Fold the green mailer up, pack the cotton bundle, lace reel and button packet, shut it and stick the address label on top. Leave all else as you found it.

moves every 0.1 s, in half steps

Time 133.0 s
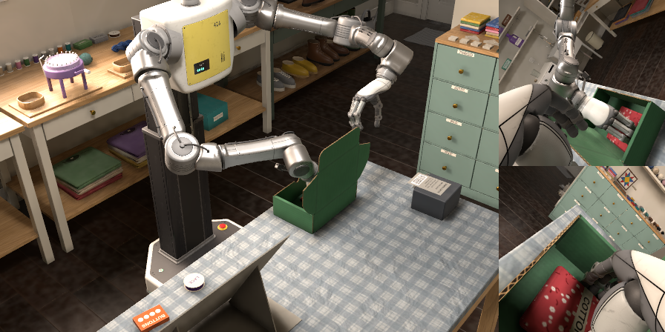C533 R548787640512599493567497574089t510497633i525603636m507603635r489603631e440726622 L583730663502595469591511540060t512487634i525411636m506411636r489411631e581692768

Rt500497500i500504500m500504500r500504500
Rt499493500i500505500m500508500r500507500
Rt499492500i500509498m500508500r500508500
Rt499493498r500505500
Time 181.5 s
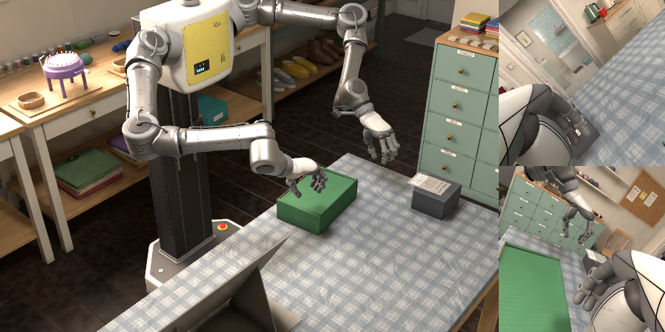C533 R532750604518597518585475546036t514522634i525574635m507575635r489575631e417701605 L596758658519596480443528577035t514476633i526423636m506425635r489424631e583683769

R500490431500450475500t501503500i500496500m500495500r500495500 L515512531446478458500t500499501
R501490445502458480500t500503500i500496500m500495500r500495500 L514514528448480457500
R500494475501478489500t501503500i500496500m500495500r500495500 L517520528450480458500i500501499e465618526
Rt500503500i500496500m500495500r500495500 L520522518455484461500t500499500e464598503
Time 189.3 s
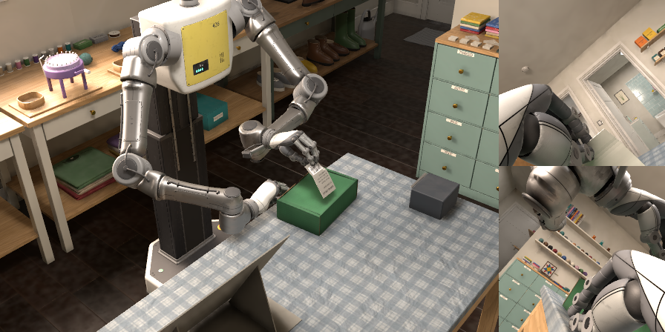C533 R516786646560561552546421541000t518544634i525555635m506553635r489555631e399748634 L537746633568556453454583532000t518452634i524439635m506440635r488444631e545735735

Lt496491496m500504498r500501500
Lt496490496i500506497
Lt496490496
Lt496490497i499506498
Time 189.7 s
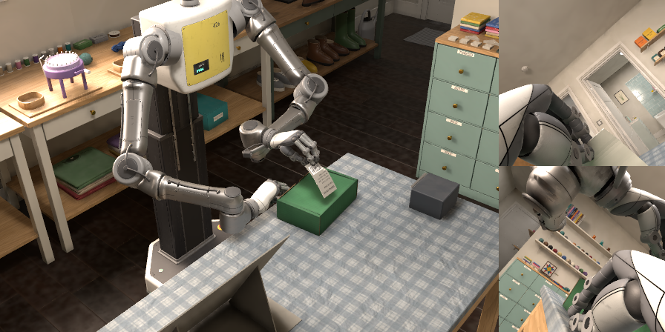C533 R516786646560561552546421541000t518544634i525555635m506553635r489555631e399748634 L537746633568556453454583532000t518452633i525439634m506440635r489445631e545735735

R497498501 Lt496491496
Lt496491496
Lt496491496
Lt496490497
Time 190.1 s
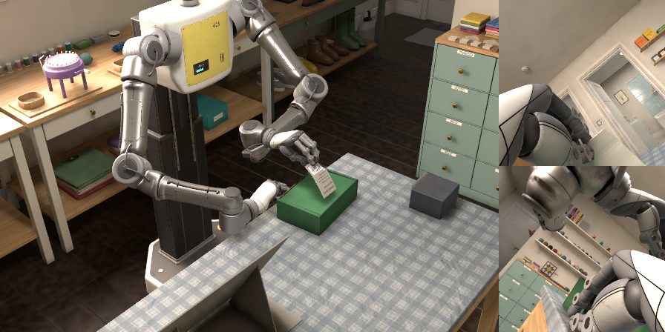C533 R516786646559562552546421541000t518544634i525555635m506553635r489555631e399748634 L537746633568556453454583532000t518452633i524440635m506440634r489445631e545735735

Lt496490497
L500506504t496490497
L500522504505500496500t496490496
L497534505508500493500t495490496i499507497
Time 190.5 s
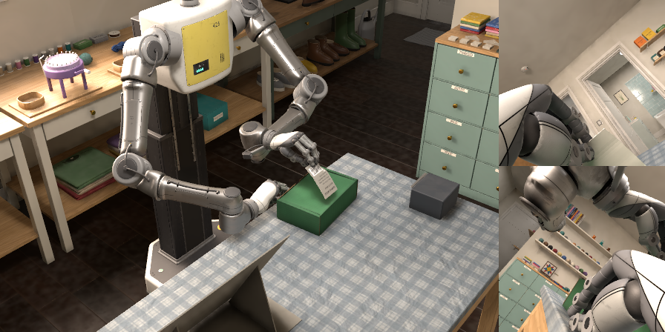C533 R516786646559562552546421541000t518544634i525555635m506553635r489555631e399748634 L537747633568556453455583532000t518452634i524439635m506440634r489445631e544735735

L496538507508500493500t495490496
L493536508506500497500t495490496
L490530510t495490496
L486526513t495490496e492508502
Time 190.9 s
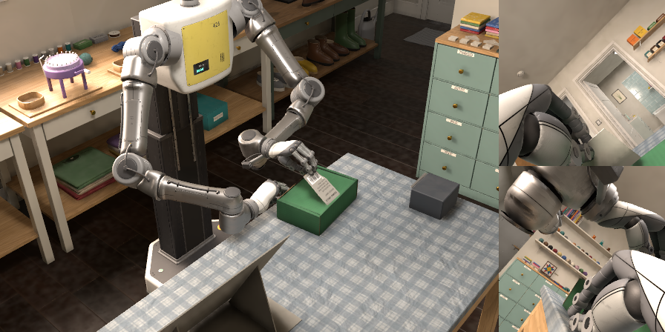C533 R516786646559562552546421541000t518544634i525555635m506553635r489555631e399748634 L536755634571556456458583537000t518452634i524439635m506440634r489445631e542738736

L486526513t495490496
L487526511t495490496
L488528509t495490496
L489524508t495490496
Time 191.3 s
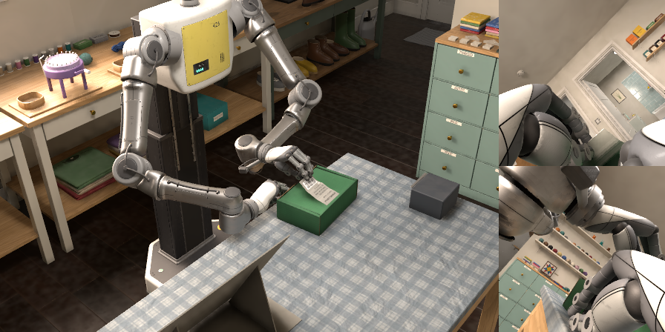C533 R516786646559562552546421541000t518544634i525555635m506553635r489555631e399748634 L533762636571556456458583537000t518452634i524439635m506440634r489445631e539741737

L491522509t495490496
L493516508t495490496
Lt495490496
L498500503t495490496
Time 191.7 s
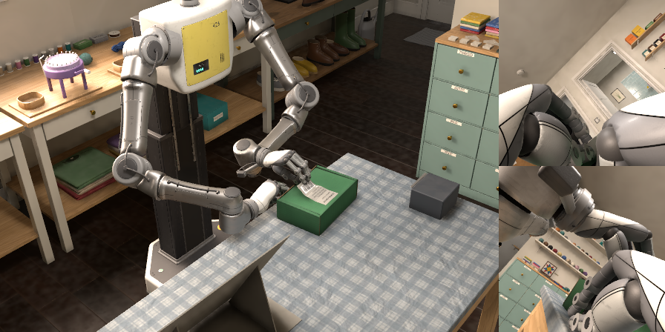C533 R516786646559562552546421541000t518544634i525555635m506553635r489555631e399748634 L532766637571556456458583537000t518452634i524439635m506440634r489445631e538743738

Lt495490496
Lt495490496
Lt495490496
Lt495490496
Lt495490496
Lt495490496
L500498504t495490496
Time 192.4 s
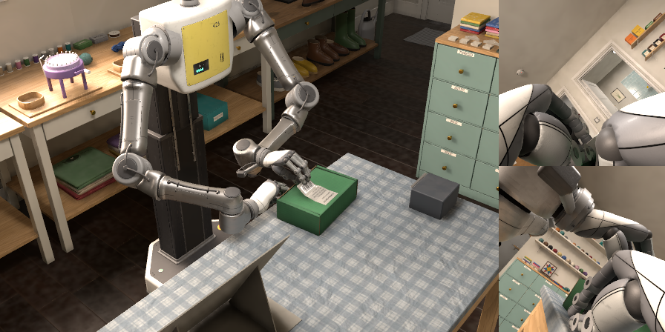C533 R516786646559562552546421541000t518544634i525555635m506553635r489555631e399748634 L532766637570556456458583537000t518452634i524439635m506440634r489445631e538743738

Lt495490496
Lt495490496
L501496503502500501500t496492497i500505498m500503499
L508492498512500520500t498497499i500502500m500501500e512492500
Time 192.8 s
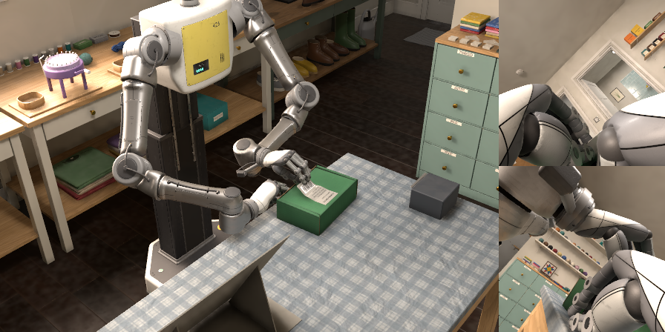C533 R516786646559562552546421541000t518544634i525555635m506553635r489555631e399748634 L532766637569558457456581539000t518452634i525439635m507440635r488445631e538743738

L517486491524498543500t500501500i499500500m500499500e518486501
L521486487533496555500i499499500r500499500e515486497
L521488487535498556500t500501500m500499500e509486491
L521494487533498555500t500501500i500499500m500498500r500498500e508484486
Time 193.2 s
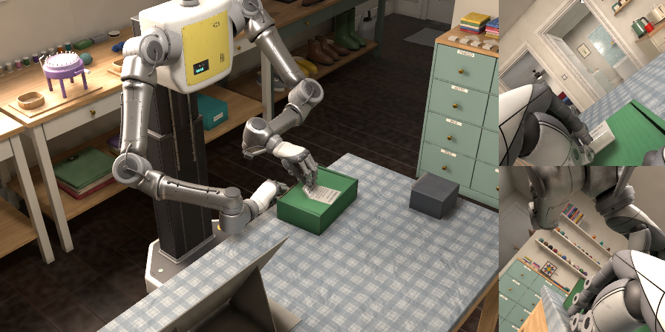C533 R516786646559561552546421541000t518544634i525555635m506553635r489555631e399748634 L535765635545585473432552551000t518453634i524438635m506439635r488444631e541740737

L524498486532498557500t500503500i500497500m500497500r500497500e505480480
L524504486534498558500t498510500i501493500m500493500r500492500e501478473
L521508487533498555500t497517499i501490500m500490500r500492500e498474467
L519510487524498539500t497521499i501488501m500488501r500487500
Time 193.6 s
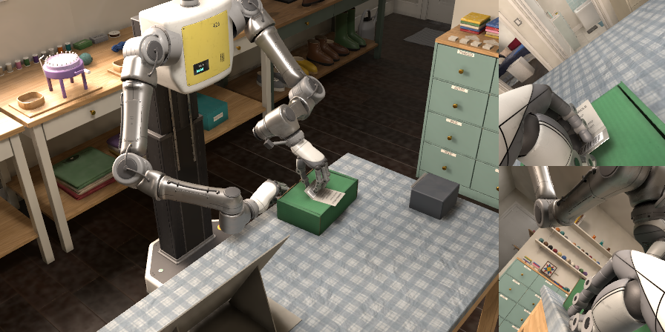C533 R516786646559562552546421541000t518544634i525555635m506553635r489555631e399748634 L539767632502600499418502557020t516466633i525430635m507430634r488436631e541736732

L515510490514500524500t497522499i500488501m500488501r500490500
L511508492508500514500t497521498i500488500m500489500r500489500
L510506494505500507500t497522498i500484500m500488500r500488501
L508508493t496525498i500477501m500485501r500487501
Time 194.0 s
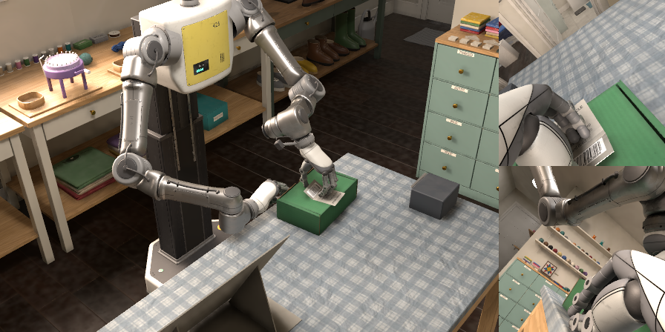C533 R516786646560562552546421541000t518544634i525555635m506553635r489555631e399748634 L541768630492600505419491557052t512488632i524422634m506419634r488421631e541732729

L507508495t497518499i501471500m500481501r500486500
L508510498t499503502i501470499m500477500r500486500
Lt500498503i501469497m500476499r500487500
L498514508t500499503i500473496m500478499r500489500
